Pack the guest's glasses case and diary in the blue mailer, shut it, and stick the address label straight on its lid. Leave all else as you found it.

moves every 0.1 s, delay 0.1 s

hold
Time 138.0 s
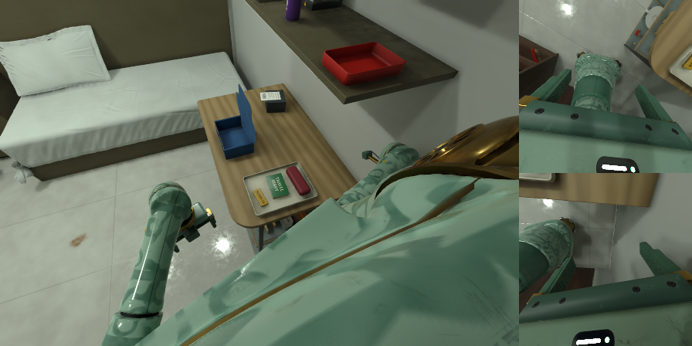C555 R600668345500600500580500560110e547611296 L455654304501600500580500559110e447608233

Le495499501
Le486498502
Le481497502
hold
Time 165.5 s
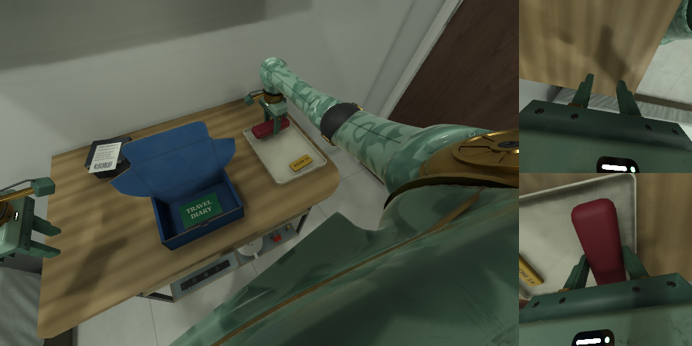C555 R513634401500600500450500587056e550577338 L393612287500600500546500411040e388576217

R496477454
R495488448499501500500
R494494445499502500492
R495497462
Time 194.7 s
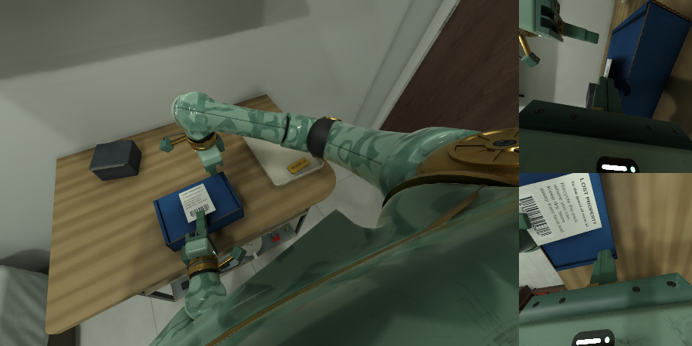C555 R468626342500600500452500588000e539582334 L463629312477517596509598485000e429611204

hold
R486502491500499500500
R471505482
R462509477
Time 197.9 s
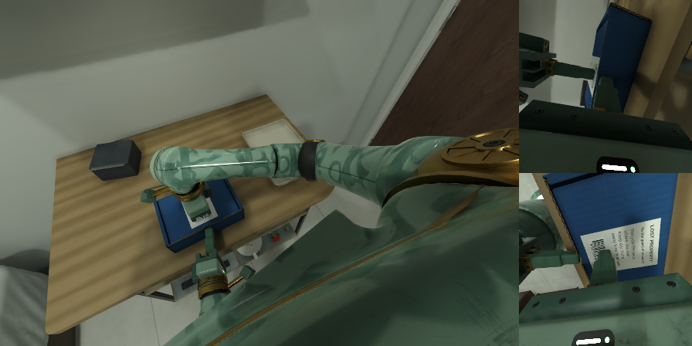C555 R463634312499600501451498587000e533591326 L467638303476517596508599485000e433613198

R506504491
hold
hold
hold
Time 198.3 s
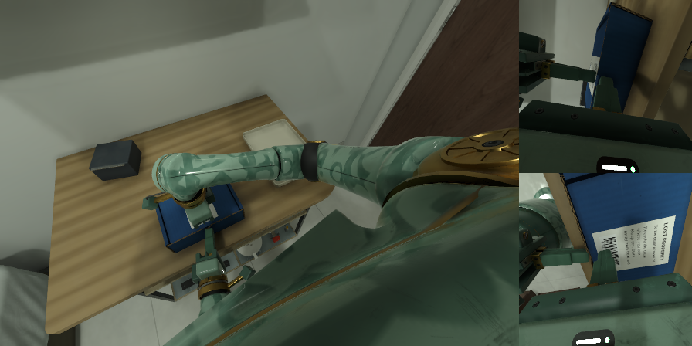C555 R464634310499600501451498587000e534591326 L467638303476517596508598485000e433613198

R503497497 L502499496
R504488498499500499510 L503499491e498499496
R507474504499500500509 L497497485
R513465509499500500521e507479520 L486494482500500500518
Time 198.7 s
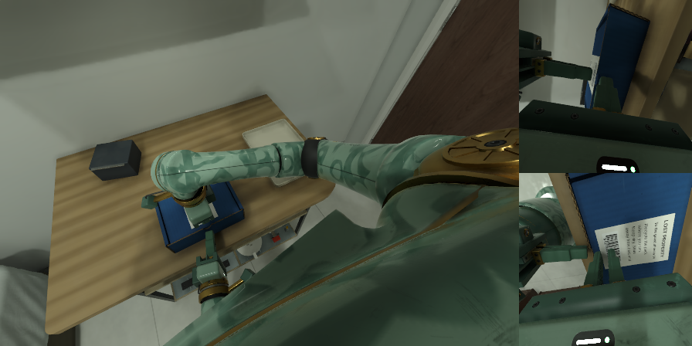C555 R466629310500600500451500587008e534588329 L467637300476517596508598485000e432612196

R525468518e521479522 L475490480
R536476526500500499539e535482520 L469485480500500500526
R542481530e544483516 L466482479
R543483530500500499515e546483512 L464481479501500500520
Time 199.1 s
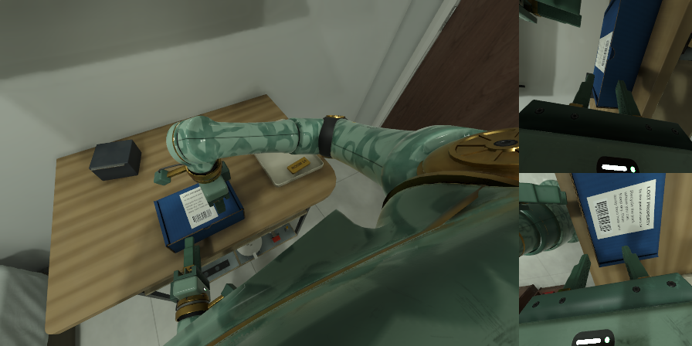C555 R481618321500600500451500587068e547580337 L453631290477517596508598484051e420607187

R538485526 L463482479
R530489521 L464482480501499500512
R518493513 L469484482
L476488486
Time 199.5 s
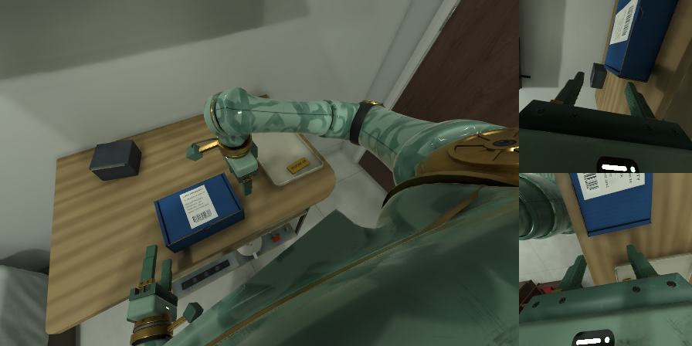C555 R491614328500600500451500587070e560574339 L440625283476517596509598485070e408597177

L486493492500500500500
hold
hold
hold
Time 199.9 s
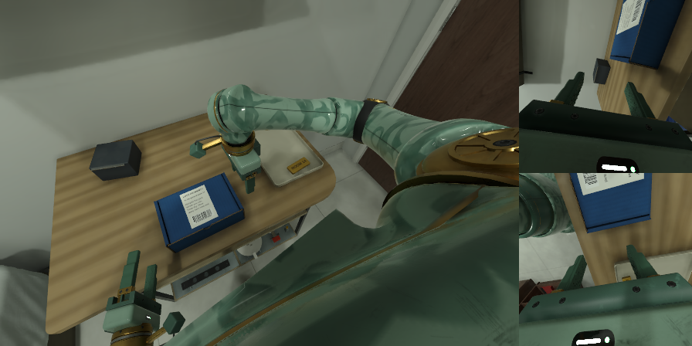C555 R491614328500600500451500587070e561574339 L437623281476517596509598485070e406594175

hold
hold
hold
hold
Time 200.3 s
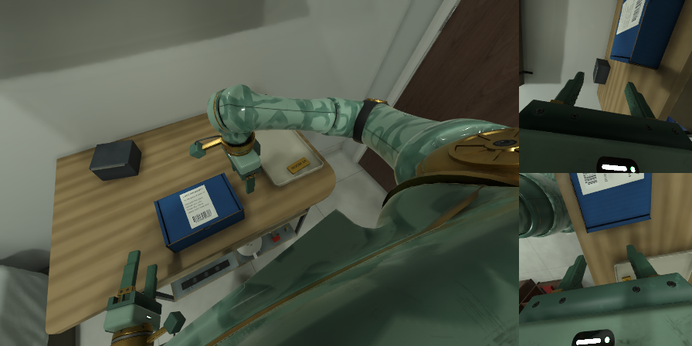C555 R491614328500600500451500587070e561574339 L437623281476517596509598485070e406594175

hold
hold
hold
hold
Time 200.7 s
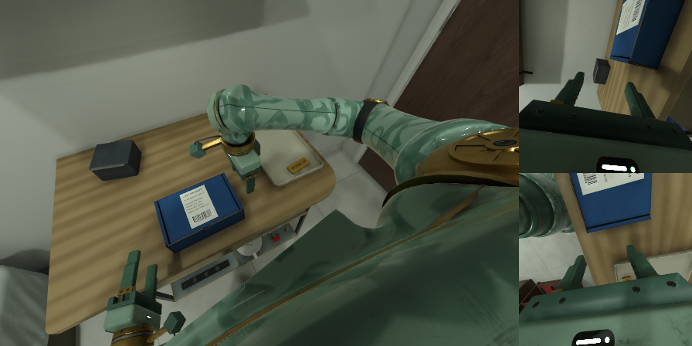C555 R491614328500600500451500587070e561574339 L437623281476517596509598485070e406594175

done
